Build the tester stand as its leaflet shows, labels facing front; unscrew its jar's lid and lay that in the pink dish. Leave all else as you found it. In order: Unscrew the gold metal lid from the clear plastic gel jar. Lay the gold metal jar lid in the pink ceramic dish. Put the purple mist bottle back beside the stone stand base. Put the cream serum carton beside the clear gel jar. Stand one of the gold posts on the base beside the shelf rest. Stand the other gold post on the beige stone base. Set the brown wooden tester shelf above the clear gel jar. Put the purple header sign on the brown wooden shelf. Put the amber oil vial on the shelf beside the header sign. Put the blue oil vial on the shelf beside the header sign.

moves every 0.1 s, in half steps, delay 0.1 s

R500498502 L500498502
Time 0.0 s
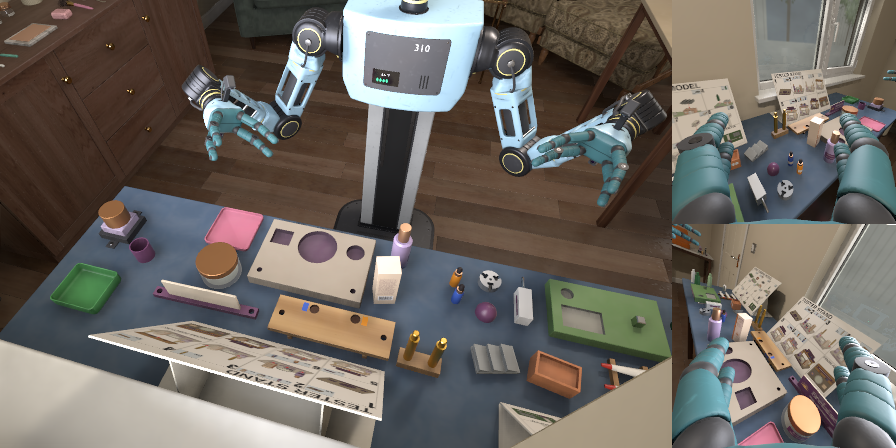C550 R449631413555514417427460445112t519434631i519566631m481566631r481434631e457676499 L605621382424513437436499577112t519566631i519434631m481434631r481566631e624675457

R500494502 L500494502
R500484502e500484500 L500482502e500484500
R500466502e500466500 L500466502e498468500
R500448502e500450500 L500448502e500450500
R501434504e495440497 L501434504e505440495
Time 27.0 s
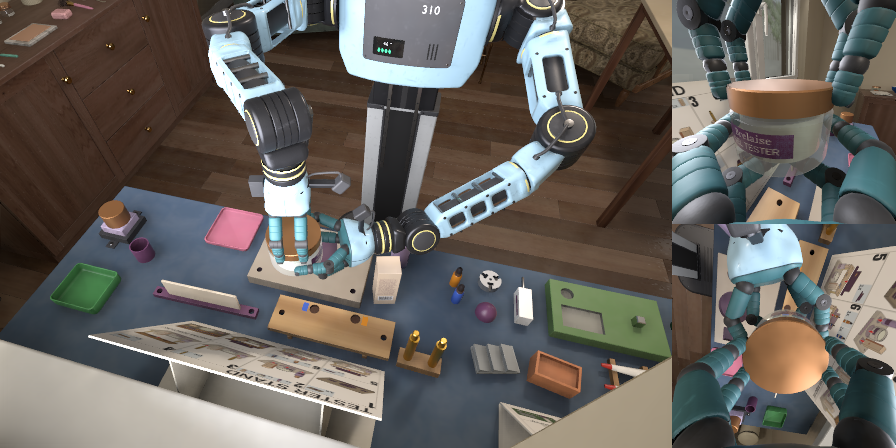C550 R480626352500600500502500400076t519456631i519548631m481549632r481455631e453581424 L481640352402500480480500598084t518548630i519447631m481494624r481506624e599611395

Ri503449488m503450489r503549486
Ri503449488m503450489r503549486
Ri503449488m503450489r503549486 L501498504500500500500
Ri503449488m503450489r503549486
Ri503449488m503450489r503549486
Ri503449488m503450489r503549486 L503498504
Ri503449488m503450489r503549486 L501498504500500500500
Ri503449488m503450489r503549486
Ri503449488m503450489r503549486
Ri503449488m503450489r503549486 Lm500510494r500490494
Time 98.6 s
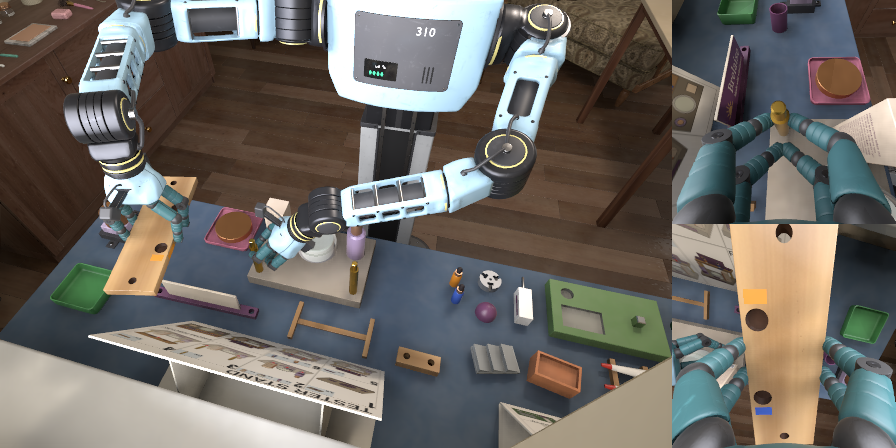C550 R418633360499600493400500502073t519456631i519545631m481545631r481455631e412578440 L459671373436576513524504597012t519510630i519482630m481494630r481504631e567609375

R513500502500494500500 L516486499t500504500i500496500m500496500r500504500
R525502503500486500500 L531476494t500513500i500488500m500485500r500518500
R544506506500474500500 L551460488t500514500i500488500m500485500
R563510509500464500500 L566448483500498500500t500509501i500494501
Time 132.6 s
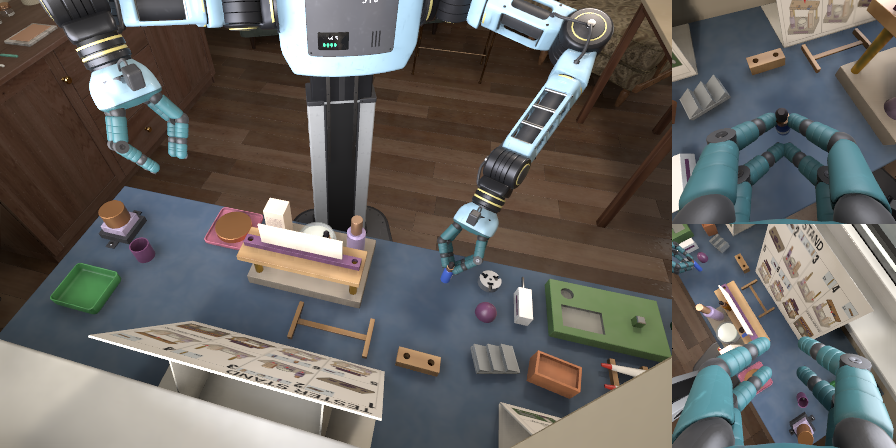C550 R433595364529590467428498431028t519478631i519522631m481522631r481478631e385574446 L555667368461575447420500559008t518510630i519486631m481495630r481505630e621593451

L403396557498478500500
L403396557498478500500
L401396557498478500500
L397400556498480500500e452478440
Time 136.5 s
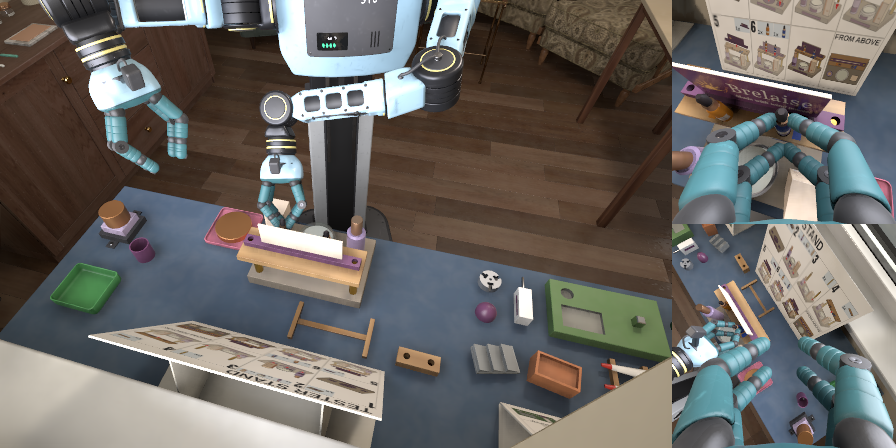C550 R433595364529590467428498431028t519478631i519522631m481522631r481478631e385574446 L471653380501574433400503502008t518510630i519486631m481495630r481505630e545598422

L502510502
L502510502
L502510502
hold
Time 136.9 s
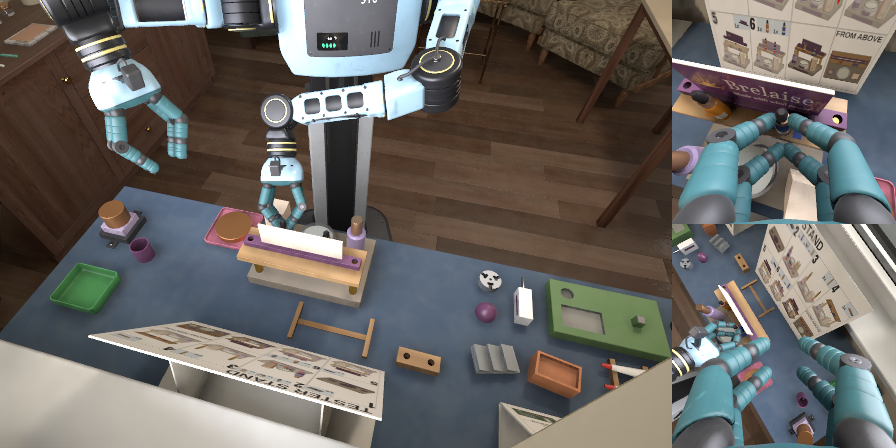C550 R433595364529590467428498431028t519478631i519522631m481522631r481478631e385574446 L471654380501574433400503502008t518510630i519486631m481495630r481505630e545599422

hold
hold
L502502502
hold
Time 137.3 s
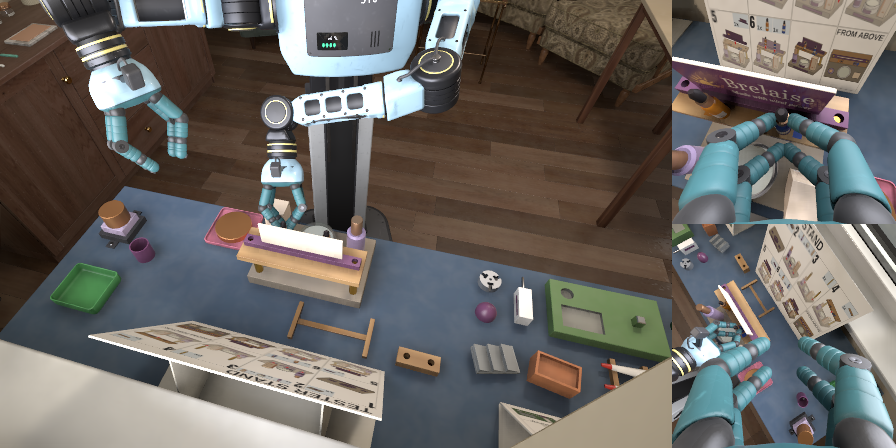C550 R433595364529590467428498431028t519478631i519522631m481522631r481478631e385574446 L471655380501574433400503501008t518510630i519486631m481495630r481505630e545599423

hold
hold
Lt500491496i500517492m500514492r500485492
L500498502t499500500i500501500m500501500r500501500
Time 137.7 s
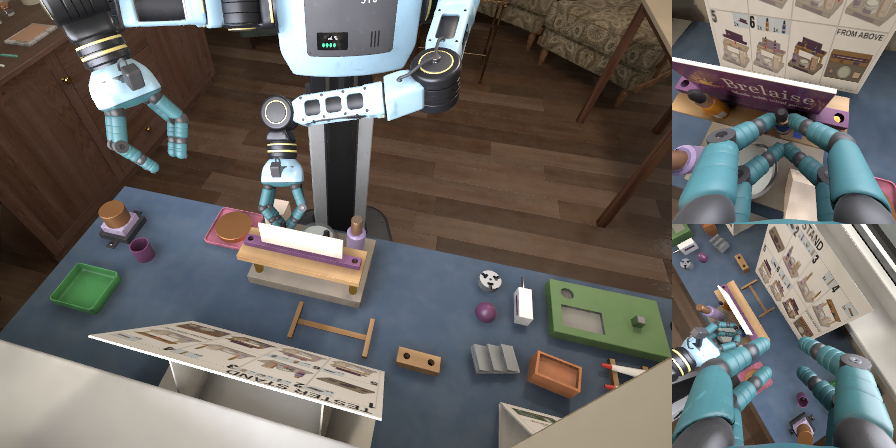C550 R433595364529590467428498431028t519478631i519522631m481522631r481478631e385574446 L471655380501574432400503501008t519510630i519486631m481495630r481505630e545599423

Lt500502500i500498500m500498500r500502500
L500494502t500504500i500496500m500496500r500504500
L503482507t500509500i500492500m500488500r500512500
L503466516t500510501i500491500m500488501
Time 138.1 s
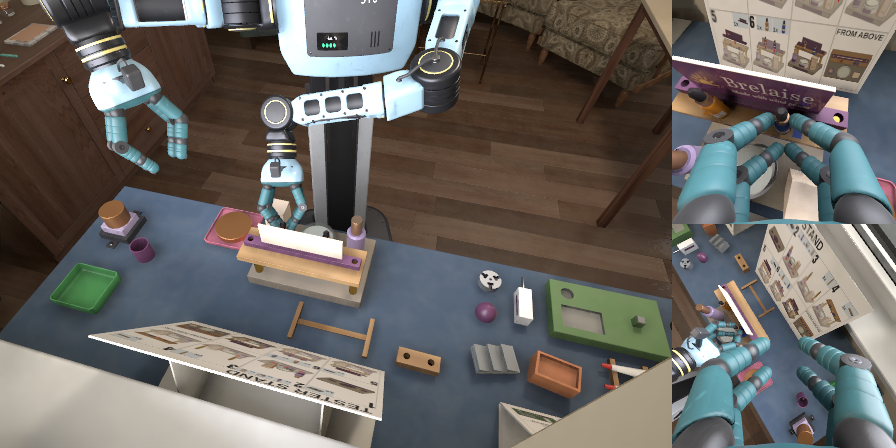C550 R433595364529590467428498431028t519478631i519522631m481522631r481478631e385574446 L471655380501574433400503501015t518513630i519482631m481492630r481509630e545599423

L505444526t500506501i500496500m500489501r500510501
L504430532i500501500
L504430532r500503500
L503440528r500502500
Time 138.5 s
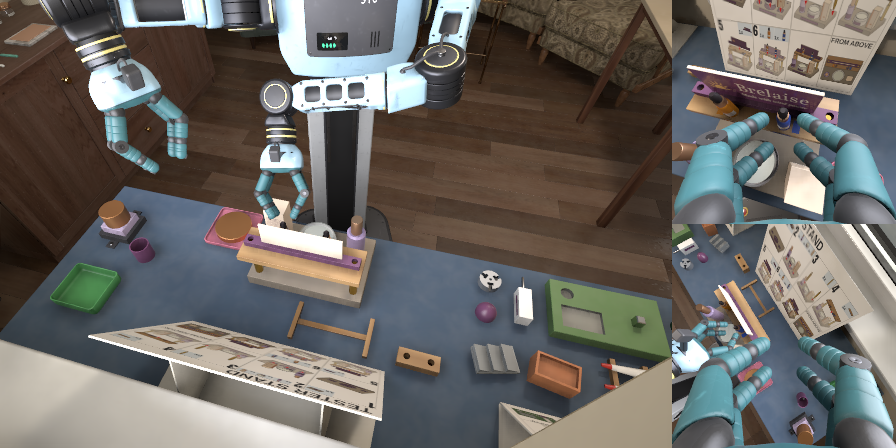C550 R433595364529590467428498431028t519478631i519522631m481522631r481478631e385574446 L471647383501574433400502502027t518521631i519477631m481480631r481519631e546596422

L501460518
L502478510
L501490506
hold
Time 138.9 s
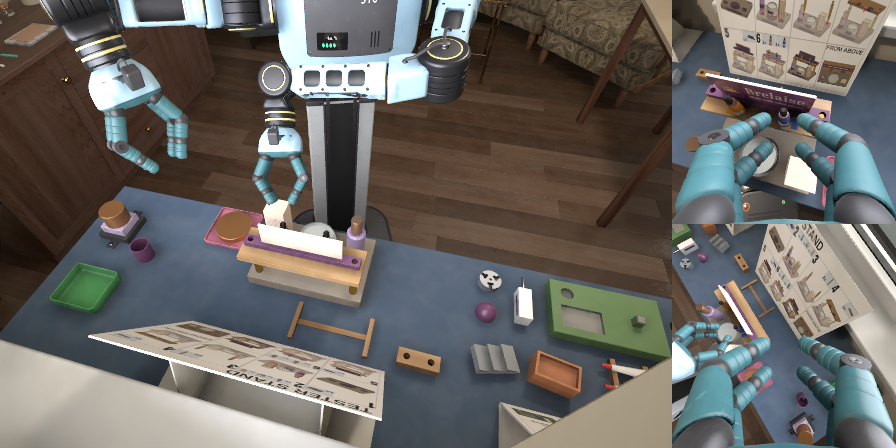C550 R433595364529590467428498431028t519478631i519522631m481522631r481478631e385574446 L471641386501574433400503502026t518521631i519479631m481479631r481521631e547593421

hold
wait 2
R513490502498504498500t500494500i500506500m500506500r500494500 L513492504500504502500t500506500i500494500m500494500r500506500
R525480501495510497500t500482500i500518500m500518500r500482500 L527484503500508502500t500518500i500483500m500482500r500518500
R547462499493518493500t500471500i500529500m500529500r500471500 L552468504502518502500t500529500i500471500m500471500r500529500
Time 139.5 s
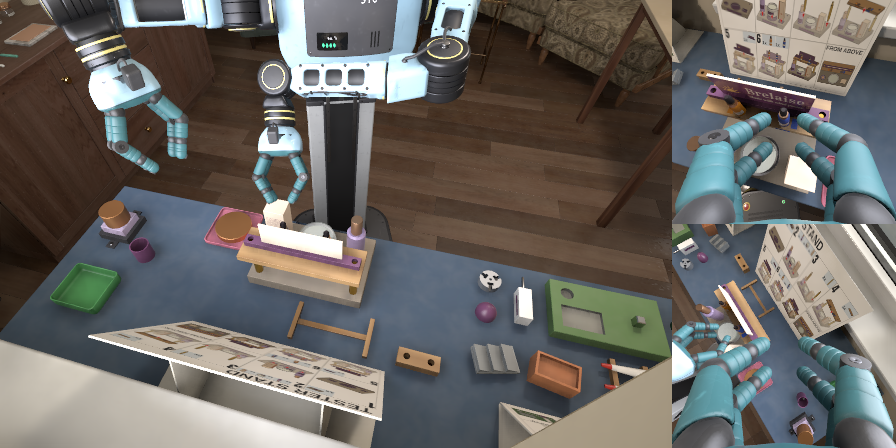C550 R433595364529590467428498431030t519477631i519523631m481523631r481477631e385574446 L471640386501574433400503502028t518522631i519478631m481478631r481522631e547593421

R566446496488524490500t500464500i500536500m500536500r500463500 L574456506502524502500t500535500i500464500m500464500r500536500
R579436495486528488500t500472499i500530499m500530499r500470499 L589448508504530501500t500526500i500469500m500469500r500530500
R582434495486530488500m500519499e518468478 L591444507504530501500t500517499i500480499m500480499r500520499
R571442497486526490500i500508499 L579452508504526499500e608486502
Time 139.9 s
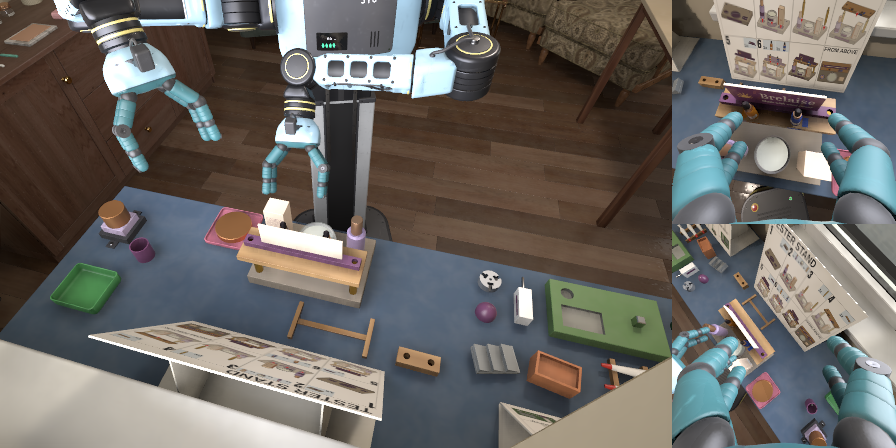C550 R441588363529587459420498440102t519440632i519558632m481557632r481442633e387572443 L480635387492575434401501513099t518559632i519444633m481444632r481556632e561589419

R553454498488520492500t500498500 L560462505502520500500e578488506
R531472500 L536478505e550494505
Le521498502
R506494501e503496495 L507496503
